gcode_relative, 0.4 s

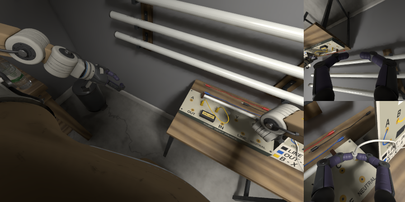R 559 -326 841, 58 -48 -66, -68 -73 -7, 6, tips 0 -11 130, 0 11 131. L 344 352 988, 58 -27 -77, 42 91 0, 24, tips 0 21 130, 0 -20 131. Base. Head 31 56. Camera 79 38 1420, 48 28 -83, 51 -86 0

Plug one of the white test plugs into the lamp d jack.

T1 G91 G1 X2.7 Y-6.7 Z-2.3 A-4.9 B-1.6 C0.8 S0.0
T1 M100 (thumb) 0.0 -3.3 2.4
T1 M100 (index) 0.0 3.8 3.4
T2 G91 G1 X0.0 Y0.0 Z0.0 A0.0 B0.0 C0.0 S25.0
